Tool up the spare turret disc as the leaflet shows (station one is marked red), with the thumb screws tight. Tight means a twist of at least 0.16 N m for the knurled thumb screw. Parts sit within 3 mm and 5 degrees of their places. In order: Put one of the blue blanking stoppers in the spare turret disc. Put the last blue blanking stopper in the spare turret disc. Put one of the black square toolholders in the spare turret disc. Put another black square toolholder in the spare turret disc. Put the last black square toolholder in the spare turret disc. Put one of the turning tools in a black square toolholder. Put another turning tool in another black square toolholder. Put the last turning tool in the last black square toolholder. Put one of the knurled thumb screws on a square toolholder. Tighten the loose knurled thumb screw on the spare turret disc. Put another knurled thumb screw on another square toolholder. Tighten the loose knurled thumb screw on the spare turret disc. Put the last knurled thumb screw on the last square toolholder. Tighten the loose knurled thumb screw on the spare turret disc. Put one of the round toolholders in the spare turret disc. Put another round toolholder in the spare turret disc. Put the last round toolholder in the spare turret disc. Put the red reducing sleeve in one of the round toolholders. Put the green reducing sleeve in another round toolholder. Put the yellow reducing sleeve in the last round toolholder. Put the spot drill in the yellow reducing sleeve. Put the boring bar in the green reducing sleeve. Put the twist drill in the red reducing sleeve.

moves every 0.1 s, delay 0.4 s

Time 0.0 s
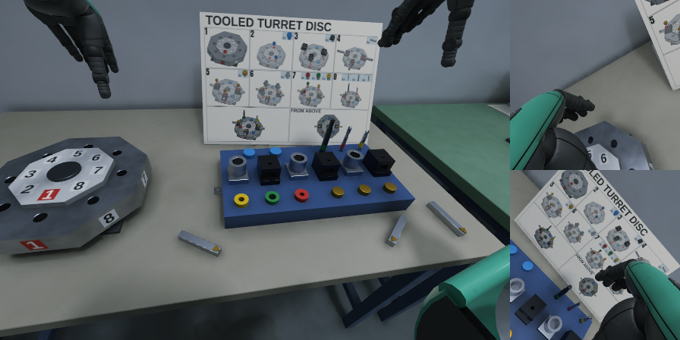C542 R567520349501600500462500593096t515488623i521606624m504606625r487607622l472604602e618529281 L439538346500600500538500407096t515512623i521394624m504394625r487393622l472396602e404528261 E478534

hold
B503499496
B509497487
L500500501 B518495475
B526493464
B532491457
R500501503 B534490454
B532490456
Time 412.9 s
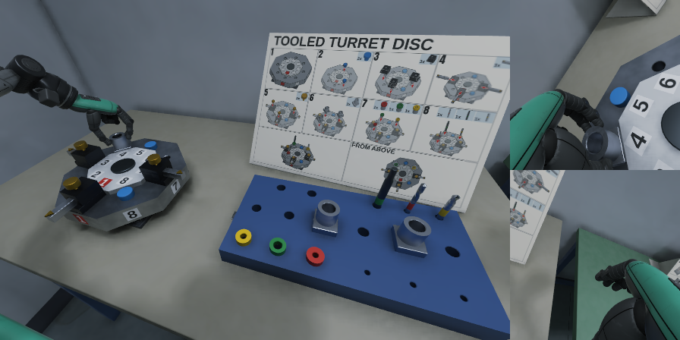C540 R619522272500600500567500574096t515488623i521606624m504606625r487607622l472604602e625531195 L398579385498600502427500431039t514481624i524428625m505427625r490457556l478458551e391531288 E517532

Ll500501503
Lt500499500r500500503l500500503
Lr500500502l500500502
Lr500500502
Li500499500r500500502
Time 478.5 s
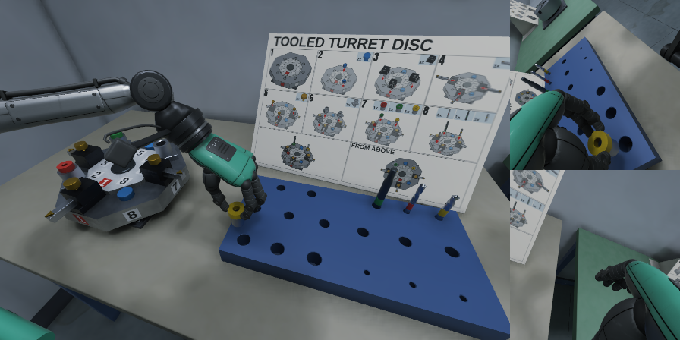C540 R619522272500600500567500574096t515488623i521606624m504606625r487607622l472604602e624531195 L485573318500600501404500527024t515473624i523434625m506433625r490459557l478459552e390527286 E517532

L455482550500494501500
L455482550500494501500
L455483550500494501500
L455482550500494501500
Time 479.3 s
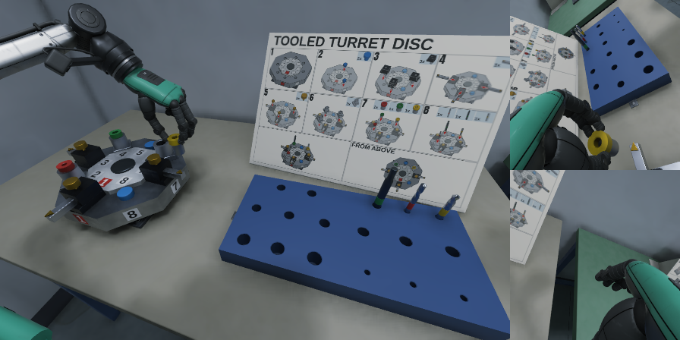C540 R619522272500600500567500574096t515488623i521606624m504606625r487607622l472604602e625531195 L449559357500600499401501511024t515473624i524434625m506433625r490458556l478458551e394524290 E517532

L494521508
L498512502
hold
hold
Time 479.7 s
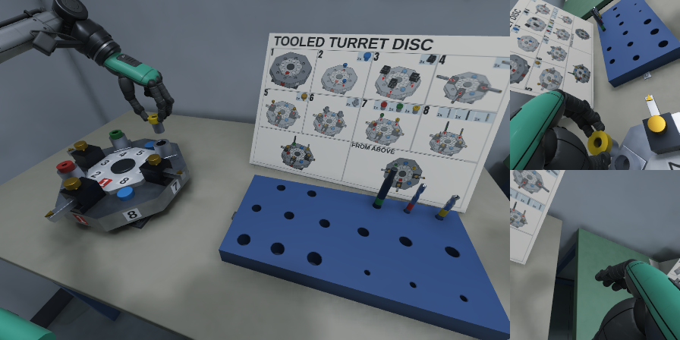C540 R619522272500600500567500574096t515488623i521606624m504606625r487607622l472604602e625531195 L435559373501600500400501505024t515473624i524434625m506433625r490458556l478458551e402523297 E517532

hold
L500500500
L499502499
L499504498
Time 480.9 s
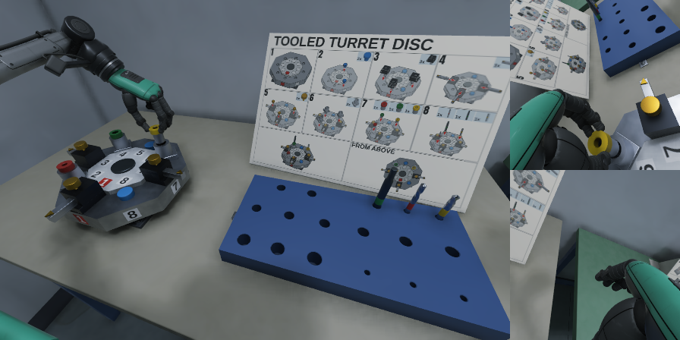C540 R619522272500600500567500574096t515488623i521606624m504606625r487607622l472604602e625531195 L434567373500600500400500505024t515473624i524434625m506433625r490458556l478458551e400526297 E517532

L500505500
L500506500
L500506500i498511497r500499500
L500505499
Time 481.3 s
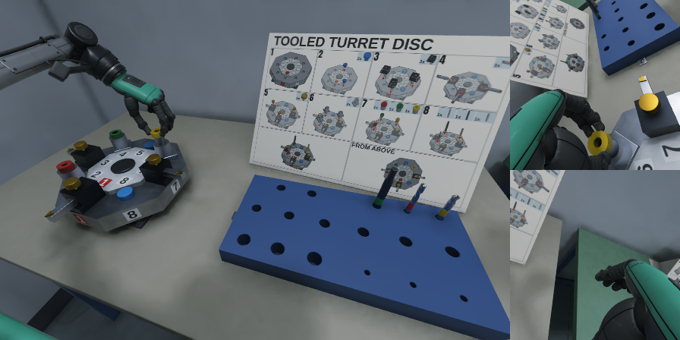C540 R619522272500600500567500574096t515488623i521606624m504606625r487607622l472604602e625531195 L434569373500600500400500505024t515473624i524434625m506433625r490458556l478458551e400526296 E517532

L500504499
L500505500
L500506500
L501506500
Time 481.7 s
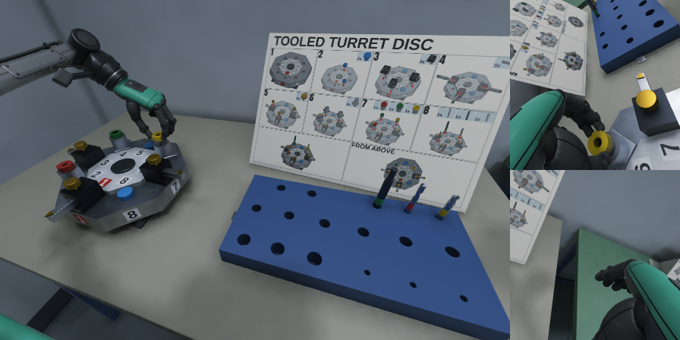C540 R619522272500600500567500574096t515488623i521606624m504606625r487607622l472604602e625531195 L433572373500600500400500504024t515473624i523434625m506433625r490458556l478458551e400527296 E517532

L500505500
L500505500
L500506499
L500499500
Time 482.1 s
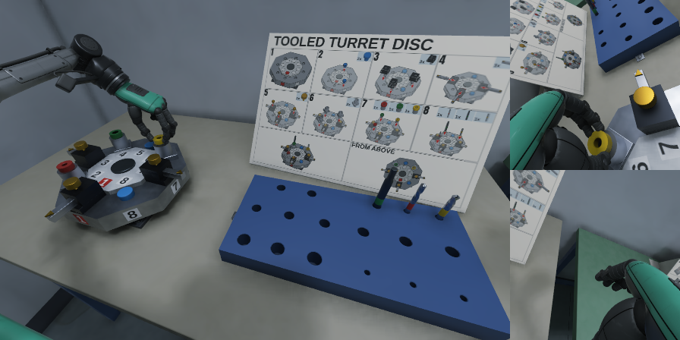C540 R619522272500600500567500574096t515488623i521606624m504606625r487607622l472604602e625531195 L433574373500600500400500504024t515473624i523434625m506433625r490457556l478458551e399528296 E517532

hold
hold
hold
hold
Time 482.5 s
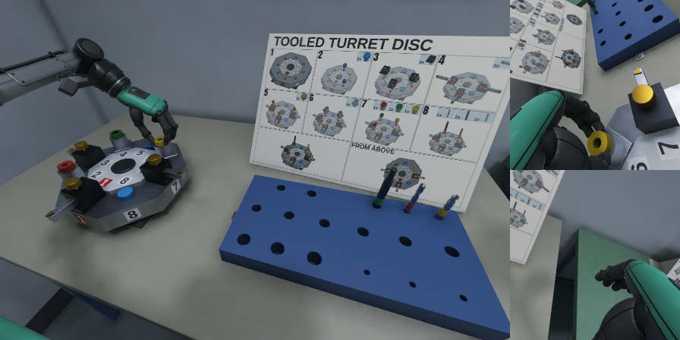C540 R619522272500600500567500574096t515488623i521606624m504606625r487607622l472604602e625531196 L434575374500600501400500504024t515474624i523435625m506434625r490457556l478458551e399529297 E517532

hold
L500500500t501485496i499509497m500506497
Lt500494499i500503499m500502499
Lt500501500i500499500m500499500
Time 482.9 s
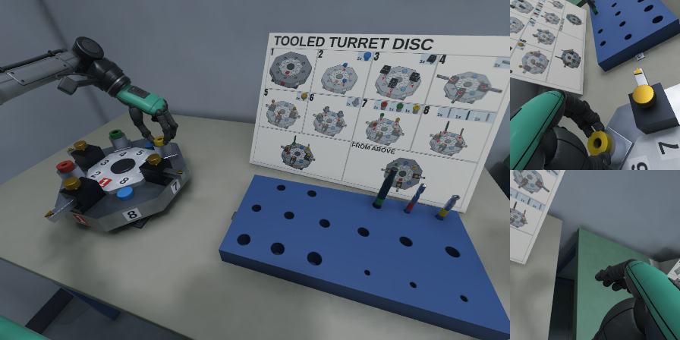C540 R619522272500600500567500574096t515488623i521606624m504606625r487607622l472604602e625531195 L434575373500600500400500504024t515474624i523435625m506434625r490457556l478458551e399529297 E517532

L500500499t500501500i500499500m500499500
Lt500502500i500498500m500498500
Lt500502500i500498500m500498500
Lt500505500i500495500m500495500r500500501l500500501
Lt500503500i500495500r500501502l501502503
Lr500502506l501503504
Lr500501504l500501503
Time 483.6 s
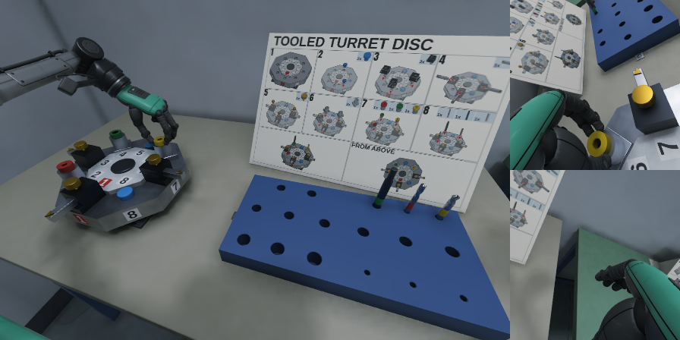C540 R619522272500600500567500574096t515488623i521606624m504606625r487607622l472604602e625531195 L434575373500600500400500505030t515476625i523432625m506431625r490457556l478458551e399529296 E517532

Ll500501502
Lm501500500r500500502l500500502
hold
Lr500500502l501500502
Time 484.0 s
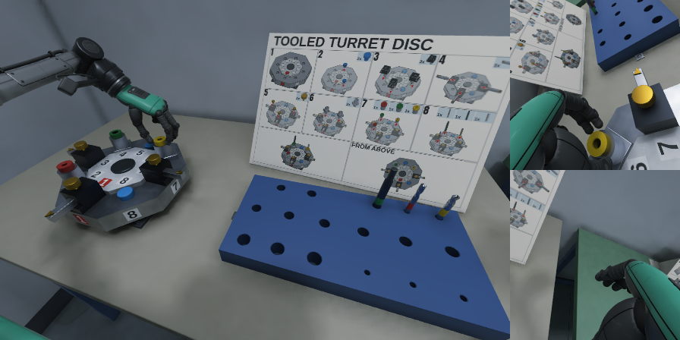C540 R619522272500600500567500574096t515488623i521606624m504606625r487607622l472604602e625531195 L434575373500600500400500505037t515479625i523428625m506427625r490459561l478460555e399529296 E517532

Lr500500502
Lr500500502l500500502
L500494500r500500502l500500502
L500484500
L504474499500499500500r500501501
L513469496
L528474491500499500500
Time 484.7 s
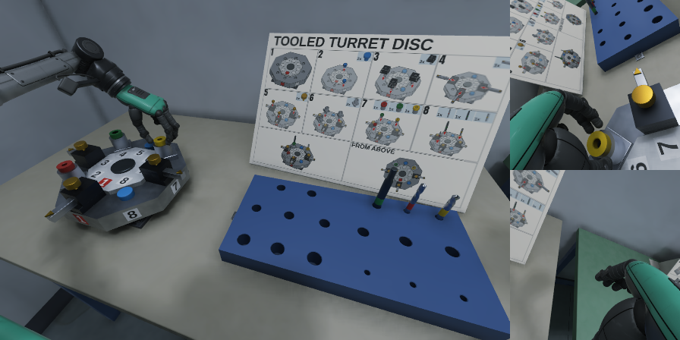C540 R619522272500600500567500574096t515488623i521606624m504606625r487607622l472604602e625531195 L434574373500600500400500505037t515480625i523427625m507427625r490459565l478461559e399528296 E517532

L546485485500498500500e496494495
L559496481500497500500e497496495
L564499479500497500500e501495499
L565501478500497499500e504496503
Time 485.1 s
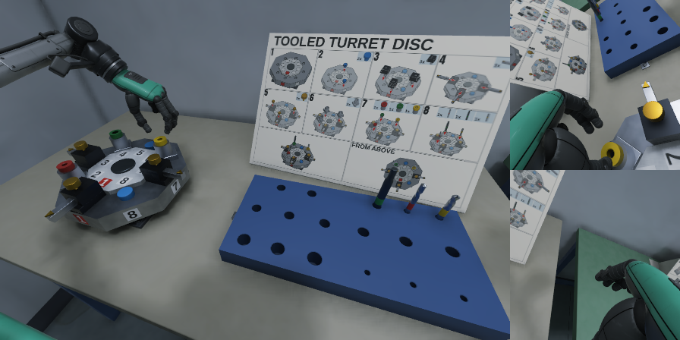C540 R619522272500600500567500574096t515488623i521606624m504606625r487607622l472604602e625531195 L439564372500600500400500503037t515480625i523427625m507427625r490460566l478461559e399526296 E517532

L566501479500497499500e508494505
L566500479500496499500e513492509
L565501479e517492511
L565500479500497499500e522489513
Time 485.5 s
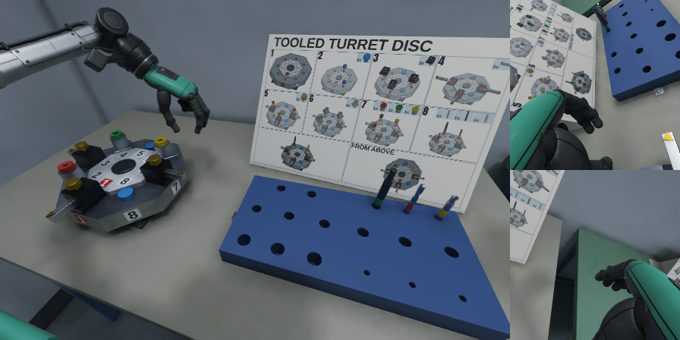C540 R619522272500600500567500574096t515488623i521606624m504606625r487607622l472604602e625531195 L463563364499600500400499499037t515480625i523427625m507427625r490460566l478461559e399524296 E517532

L565500479500497499500
L565500479500496499500
L566500479500496499500e534486514
L566500479501497500500e540485514
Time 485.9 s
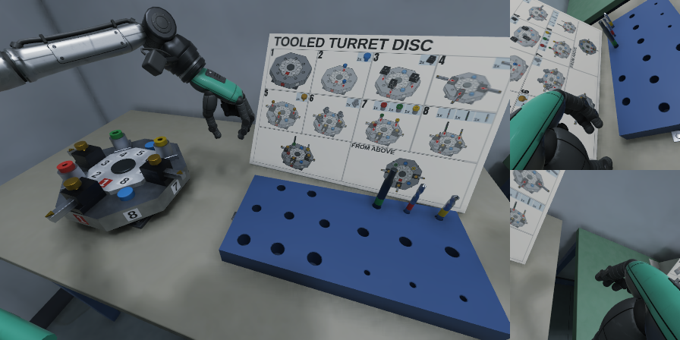C540 R619522272500600500567500574096t515488623i521606624m504606625r487607622l472604602e625531195 L490563355500600500400500495037t515480625i523427625m507427625r490460566l478461559e406520300 E517532

L565500479501497500500e543485512
L565501479500497499500e546487510
L565500480500496499500e549487507
L566500480e553489504
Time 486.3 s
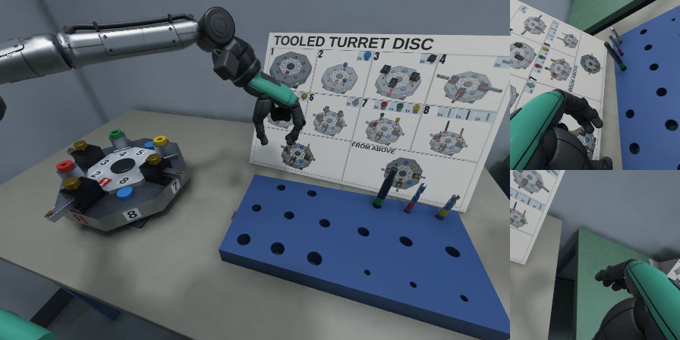C540 R619522272500600500567500574096t515488623i521606624m504606625r487607622l472604602e625531195 L516562347500600500400499490037t515480625i523427625m507427625r490460566l478461559e420514306 E517532

L566500479501497499500e556491501
L566501479501496499500e559493497
L566500480501496499500e558497493
L565500480501497499500e561500489
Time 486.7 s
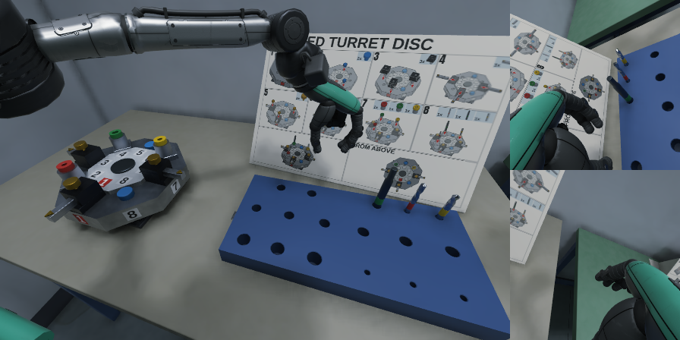C540 R619522272500600500567500574096t515488623i521606624m504606625r487607622l472604602e625531195 L543562339500600499401499486037t515480625i523427625m507427625r490460566l478461559e440509309 E517532

L565500479500497499500e561504484
L563503480501497499500e560514483
L557511482501497499500e553528486
L544519486e541534489
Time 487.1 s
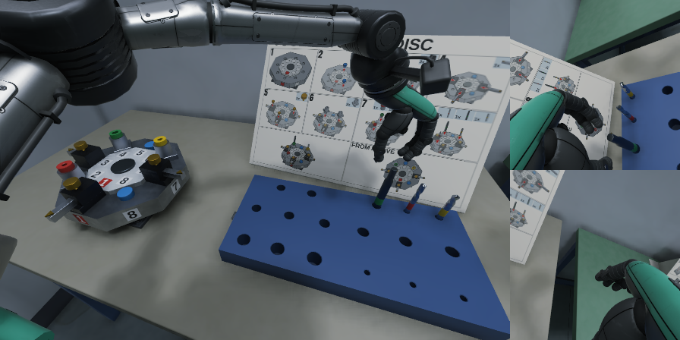C540 R619522272500600500567500574096t515488623i521606624m504606625r487607622l472604602e625531195 L569563330500600499402500482037t515480625i523427625m507427625r490460566l478461559e464508307 E517532

L525524493500498499500e524530496
L509522498e509520501
L500513501e501510503
L499503501e499504502
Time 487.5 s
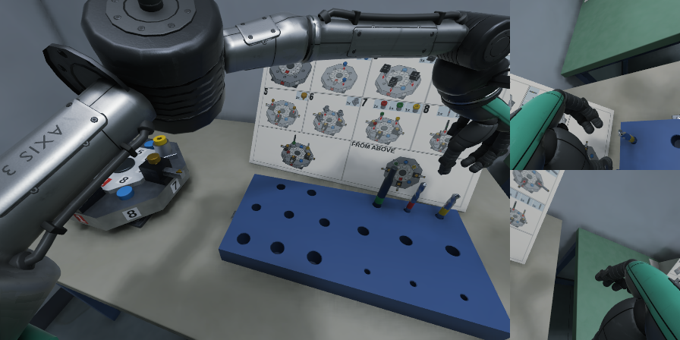C540 R619521272500600500567500574096t515488623i521606624m504606625r487607622l472604602e624531196 L591566323500600499402499479037t515480625i523427625m507427625r490460566l478461559e485516300 E517532

L500500501501500500500
hold
L500501500t500497500i501501500m500501500
L500510498t500494500i501504500m500504500e500510503
